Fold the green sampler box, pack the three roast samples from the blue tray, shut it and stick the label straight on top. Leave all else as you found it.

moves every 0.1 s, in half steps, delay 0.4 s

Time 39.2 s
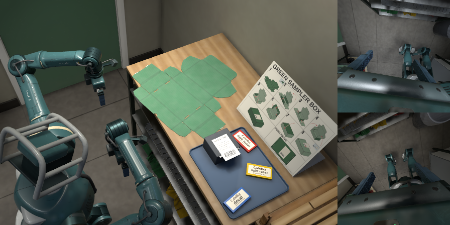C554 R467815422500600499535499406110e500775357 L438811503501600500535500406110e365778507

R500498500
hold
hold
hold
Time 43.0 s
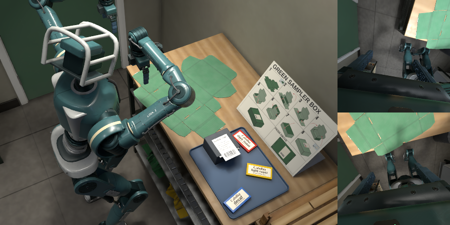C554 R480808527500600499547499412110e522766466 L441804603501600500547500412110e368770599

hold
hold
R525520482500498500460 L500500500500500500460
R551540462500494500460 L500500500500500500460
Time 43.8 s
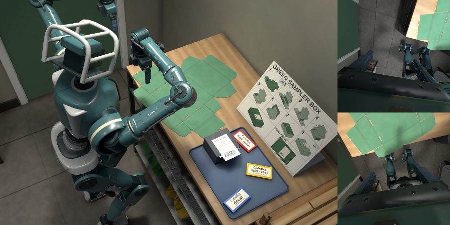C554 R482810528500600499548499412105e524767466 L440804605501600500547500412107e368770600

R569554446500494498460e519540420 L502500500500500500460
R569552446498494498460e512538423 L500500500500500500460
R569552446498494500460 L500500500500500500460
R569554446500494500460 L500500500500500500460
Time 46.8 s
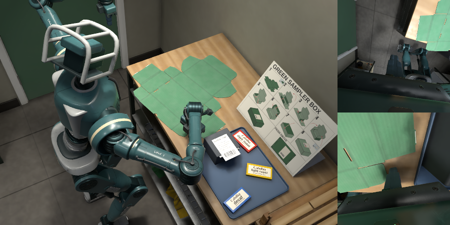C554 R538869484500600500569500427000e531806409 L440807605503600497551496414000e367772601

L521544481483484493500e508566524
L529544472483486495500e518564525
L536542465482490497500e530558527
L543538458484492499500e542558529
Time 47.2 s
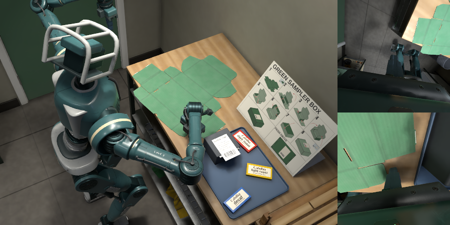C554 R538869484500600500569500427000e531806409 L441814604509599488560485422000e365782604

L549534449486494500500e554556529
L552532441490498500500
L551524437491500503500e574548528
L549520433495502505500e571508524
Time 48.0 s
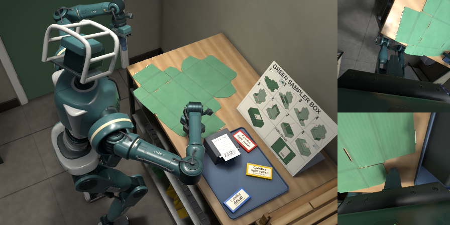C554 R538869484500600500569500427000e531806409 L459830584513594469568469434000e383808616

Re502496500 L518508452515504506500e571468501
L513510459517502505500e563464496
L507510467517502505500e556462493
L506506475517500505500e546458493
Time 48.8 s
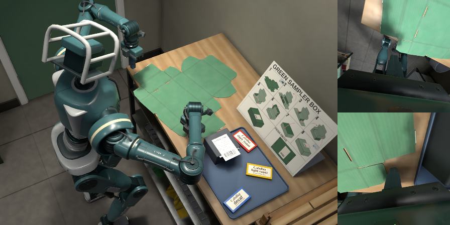C554 R538869484500600500569500427000e531805410 L470835561502599488567490427000e415798619

L500502498
hold
hold
L500544500
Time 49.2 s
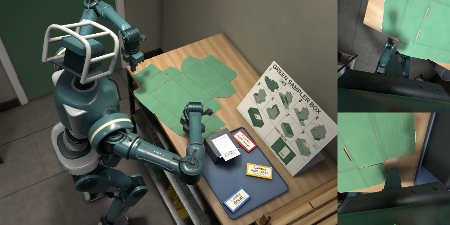C554 R538869484500600500569500427000e531805410 L470836559500600499568499427000e422790617

L498590498
L498608498
L500600498500502498500e503542505
L500582500
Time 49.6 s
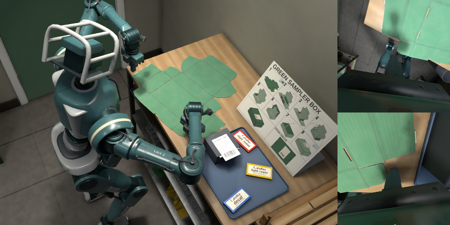C554 R538869484500600500569500427000e531805410 L471837559500600500568500427000e423789617

L500558500
L500538500
L500526500
L500514500
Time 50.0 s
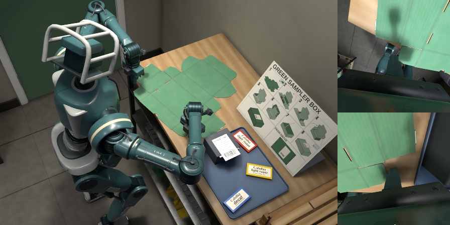C554 R538869484500600500569500427000e531805409 L470860559500600500568500427000e425799618

hold
hold
R492504513 L511500492
R484500522 L521498485
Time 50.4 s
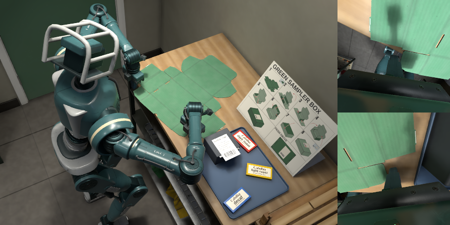C554 R538869484500600500569500427000e531805410 L470868559500600500568500426000e425804618

R487498518 L516496490
R492494509 L507492497
R493486507 L507488495
R493482507 L507484493
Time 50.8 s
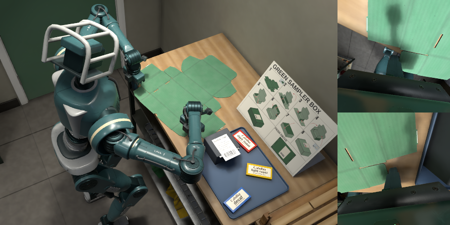C554 R537868485500600500569499427000e531805410 L472869557500600500568500426000e427804617

R491478509 L508476491
R488472512 L509472491
R485470516 L514472486
R480470521 L517472482
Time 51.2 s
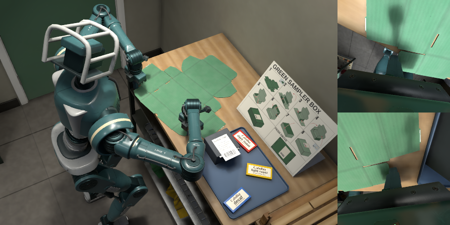C554 R536867486501600499569498427000e532804412 L473867557499600501568501427000e429804617

R475474526 L524474476
R468480533 L529478468
R463488541 L537486461e548482477
R459500544503498505500 L541498458e553492474
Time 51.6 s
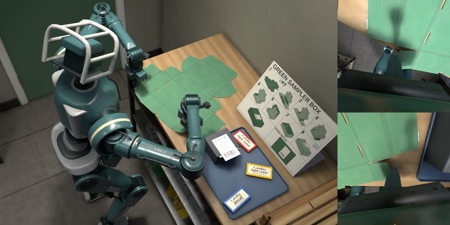C554 R535860488501600499568498427000e532802413 L474861555499600501568502427000e431801616

R463506541 L541506460e553502472
R463510541 L537510459
R466524537 L532524463
R468538533 L530538466
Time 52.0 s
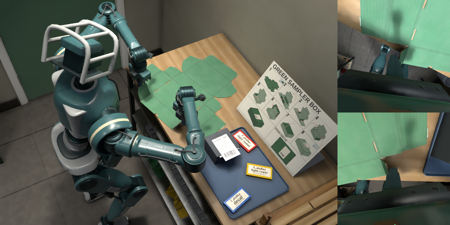C554 R530855493501600499569498427000e534800419 L479855550500600501568501427000e438797613

R478548523 L522548477
R488550512 L512550488
R497534506 L505534495
R500508500 L500508500
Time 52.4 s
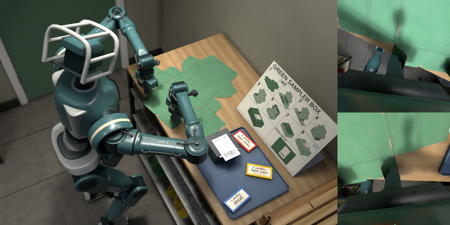C554 R521859503500600500569500428000e537801428 L488859541500600500568500427000e450798606

R500472500505500495500 L500476500505500495500
R501432496510500489514 L496438501510498489514
R501408482514500486500 L483412503512498486500
R503414470514500488528 L470416507512500488526e486436502
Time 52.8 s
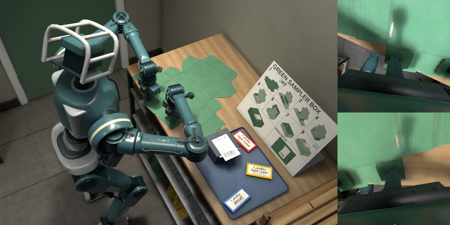C554 R518867505501600500569500427000e537805433 L490866538501600501568500427000e454803603

R510450463512500488500 L464450512512500488500
R514492464510500485500 L465492517512500488500
R513528482512500486500 L483530516512500488500
R512550502512500488484 L502548511512500488484
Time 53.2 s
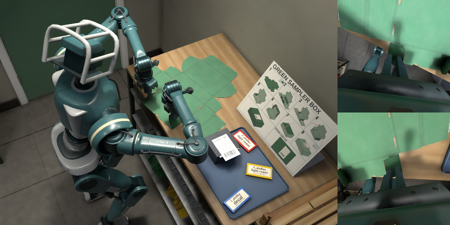C554 R519852503508599508569500427015e536800428 L488852539509599507568500427017e454795603

R506546511 L510544504507500493500
R502530512 L510530502
R501514508 L508514501
hold
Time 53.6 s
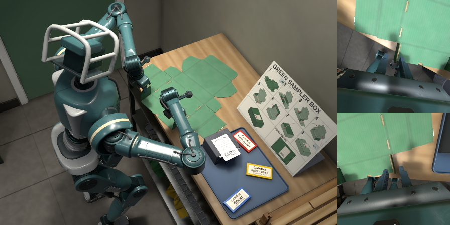C554 R521852497518597517569500427030e533799416 L483852542518597517568500427030e451790604

hold
R500500500500500500486 L500500498500500500486
hold
hold
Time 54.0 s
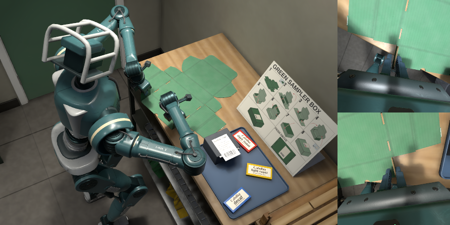C554 R522858499520596519569500427014e534803417 L485858542520596519568500427014e454794603

R500500500 L500500500
hold
hold
R499496506491506509500 L506496515492506511500
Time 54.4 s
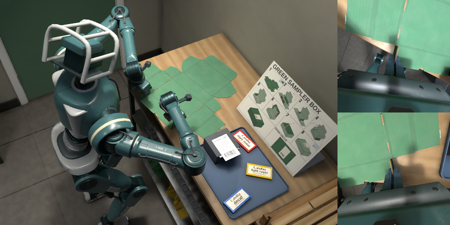C554 R522858500520596519569500428003e534803417 L485858542520596519568500427002e454794603

R495492515481512519500e512482549 L511492530485512520500
R492492523478514525500 L515492543480514525500
R490492523480516525500 L519492546480516525500
R490494523482518525500 L521494544482518525500
R492494525481518527500 L523494544483518528500
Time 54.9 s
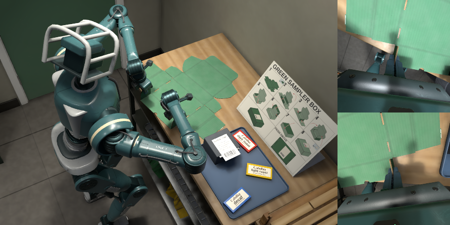C554 R521857500515598514567501425002e535803419 L486857544516598514566500425002e452794605

R494496523483516528500 L524496542483516528500
R497496522483514528500 L525496536483512528500
R499498518485510530500 L522498528485510528500
R504498515485506530500 L521498522485508528500
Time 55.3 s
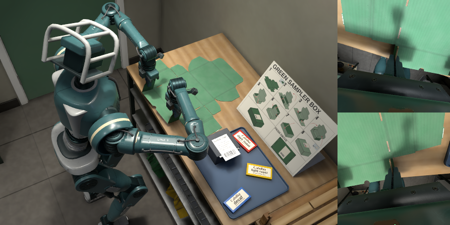C554 R520856506498600498556500417002e537800432 L490855554497600498555500417002e442796611

R508498511485504530500 L520500515485504528500
R511500508485500530500 L517502509488500522512
R511500508485500532500 L519504509503498494500
R513502508485500532500e495506542 L521506509520500467500
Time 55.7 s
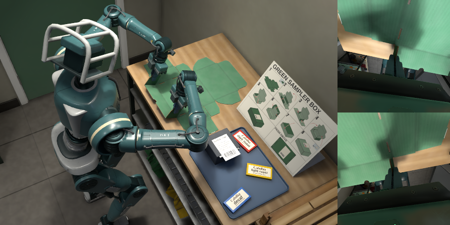C554 R519855510476596487547500412002e538802441 L494854561476596487547500412002e444799610

R513504506485498532500e492498547 L522506512526500453500e469478517
R515506506485498530500e494498550 L520506511524500453486e469482517
R509504506491500519500 L513502506513500470500e478486511
Le491496505
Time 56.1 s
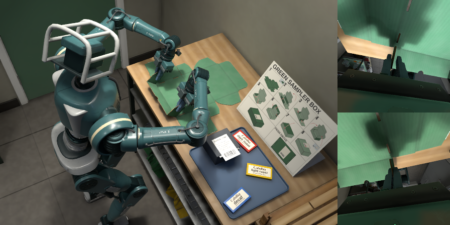C554 R522854512455586476546500411002e537805449 L498855564471595485546500411014e449801607

hold
R500502500500500502514
hold
hold
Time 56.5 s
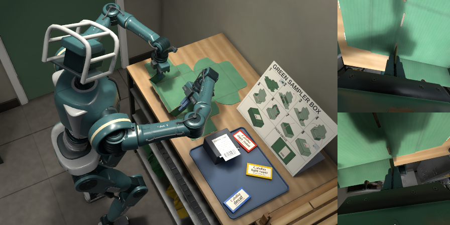C554 R524855514441575469547500412002e536805459 L502856566497600499546500411003e443797610

hold
R502496500 L502502500499500504500
R509486506e499484506 L508506503491500517500
R520472511503500496500e495464515 L513510506485500530500
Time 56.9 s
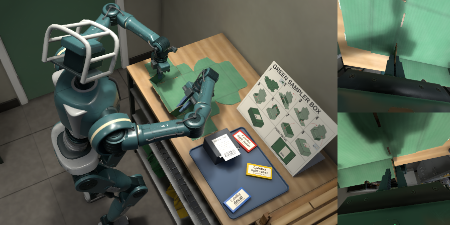C554 R524855513441574469547500412016e536805459 L502855565497600499546500411002e443797611

R532460513506500487500e495442507 L515512508482500538500
R541454513512500478500e496440497 L513514508482500538500
R548472506512500478500e497460491 L513516506482500536500
R551496498509500481484 L511516506482500536500
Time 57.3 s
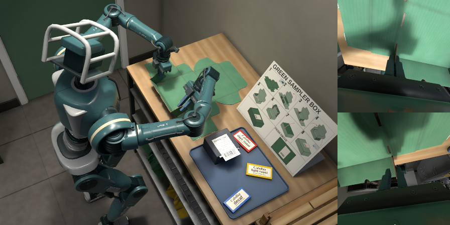C554 R526853514441574469547500411016e535804460 L503856566489599494546500411002e445797610

R554506494509500481500 L512514504485500532500
R556508495509500481500 L508514503488500524500
R556508495509500483500 L504510503494500515500
R559508495509500483500 L502506502499500508514e514496486
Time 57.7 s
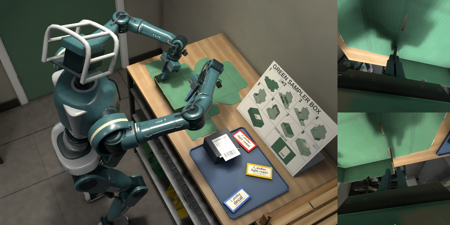C554 R533846516451583474547500412016e535793460 L505858567466592482546500411002e454802603

R559508495509500481500 L505496505e507482493
R559510495509500481500 L510484512503500496500e505476497
R559510495509500481500 L526464526506500485500e498460502
R558510495509500481500 L539450545512500474484e491446507
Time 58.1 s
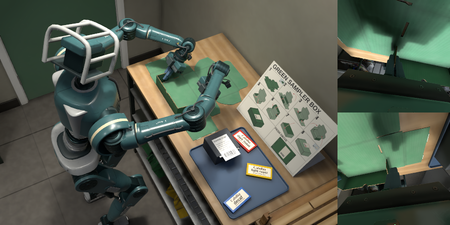C554 R547848515464591481547500411000e535792458 L507861568448581473546500411002e462807596

R554518494509500481500 L542464564517500470500e484464512
R549524496511500483500 L541486575517500470500e484476514
R537534498511500483500 L541496584515500470500e483488516
R521540497509500481500 L543498588515500470500e486492514
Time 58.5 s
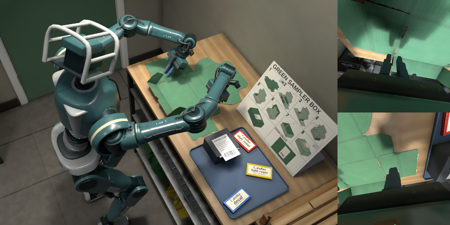C554 R561850514477597488547500411000e535791456 L511855572454585476546500411015e463801595

R511542498509500481500 L541512584515500472500e488498510
R504540501509500483500 L535530572515500472500
R500534500506500489500 L521550546515500470500
R500526500 L509562518513500472500
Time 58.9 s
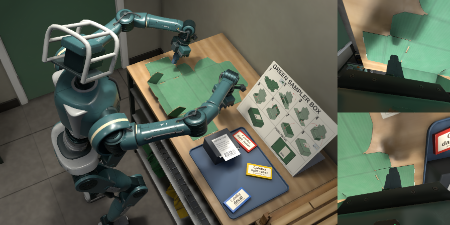C554 R570856513490599495547500412000e536793453 L520851589474596487546500411000e460795598

R500520500 L502554502507500483500
R500516500 L500540498
R500518500 L500530498
R500520500 L500524498
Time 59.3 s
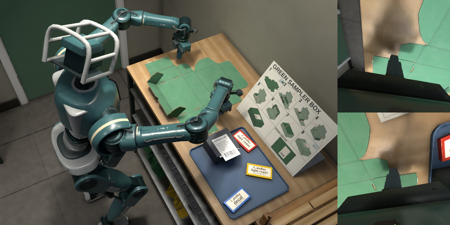C554 R571864513500600500547500412000e537795447 L526859603495600498546500411000e455796602

R500512500 L500514500
hold
R502504502
hold
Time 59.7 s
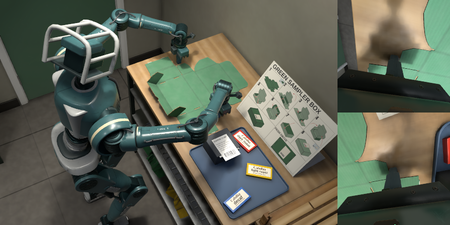C554 R571868513500600500547500412000e537797447 L526867603500600500546500411000e452800605

L500514498
R500502510 L508506489
R497500518 L515500482
R498498514 L515496482
R499492508 L508492491
R496486510 L506486491
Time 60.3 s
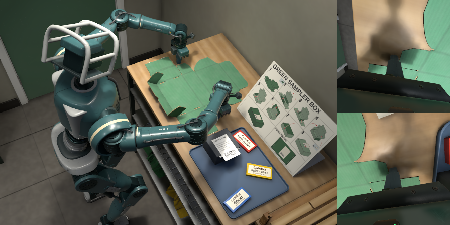C554 R570869513500600500547500412000e537798447 L526867603501600501546500411000e452800605

R494482509 L504482488
R492476511 L506476487
R492470515 L506470485
R489470520 L509468479
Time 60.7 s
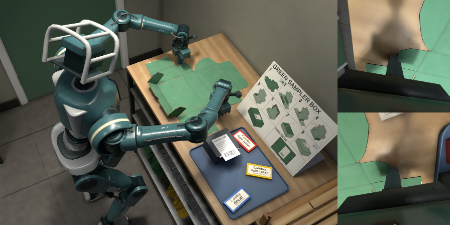C554 R571868514500600499546499411000e537798449 L528866601500600501546501411000e454800603

R486470526 L512470474
R482472534 L516474466
R477478541 L519478458
R474488548 L524488449
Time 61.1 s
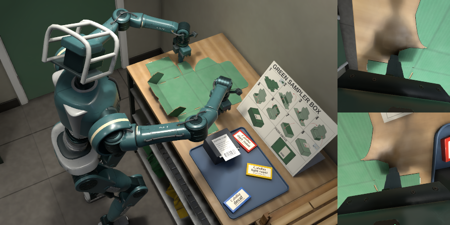C554 R570863515501600499546499411000e537796449 L529862601500600501546501411000e455798603

R471500554 L527500446
R475506553 L526506452
R474510548e491500545 L522510451
R475524545 L522524451
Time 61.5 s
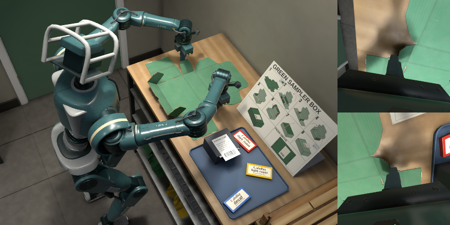C554 R568856520501600499546498411000e536792453 L531854596500600501547501412000e457795601

R480538539 L521538459
R487550528 L515548472
R494552515 L506552485
R499534506 L503534496
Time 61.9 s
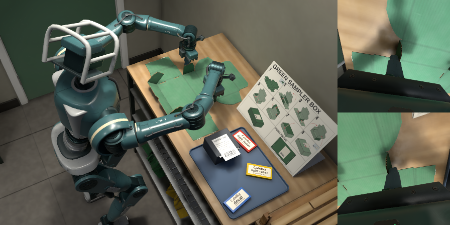C554 R562857531500600500547500412000e534793462 L537855585500600500546500411000e463795595

R502506500 L500506500
R502470500500502500500 L500470502
R504432499500502502514 L501432504500502500514e498458500
R513408492500502500500 L503406517
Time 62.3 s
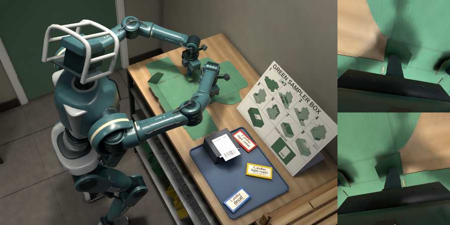C554 R559866537500600500547500412000e533798468 L540865578500600500546500411000e467800591

R525412486500500500527 L505412529500500500528
R535450481500500500500 L506452539
R534494477 L504494539
R517530482 L496530524
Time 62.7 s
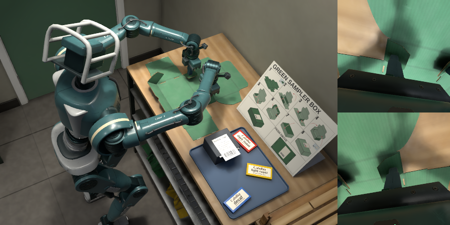C554 R559860538500600500546500411003e532795468 L540858578500600500545500411002e466797591

R499552492500500500484 L491552505502500500484
R488546498 L491546492
R488528500500500500472 L496528489
R493512503 L497514491
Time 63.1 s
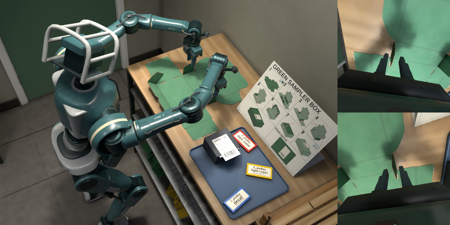C554 R565848534500600500546500411030e532790466 L541847585500600500545500411030e466792591

R497504504
hold
hold
hold
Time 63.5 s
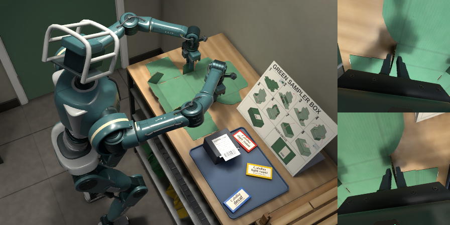C554 R564858533500600500546500411009e534794464 L539856585500600501545500411014e465796593

R496496497506500485500 L495494495497500506500
R493490495515500468500 L489488492494500509500
R489488492520500463500 L483486489494500511500
R487490492520500463500e503464444 L482490489494500513500
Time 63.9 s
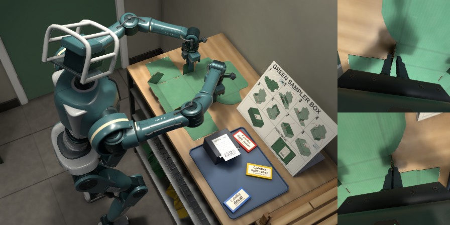C554 R564858533500600500546500411002e533794464 L539857585500600501545500411014e465796593

R485492494518500464500 L481492491494500513500
R483492491518500462500 L477494490494500513500
R483494491518500462500 L477496490494500511500
R483496491518500462500 L478496488494500511500
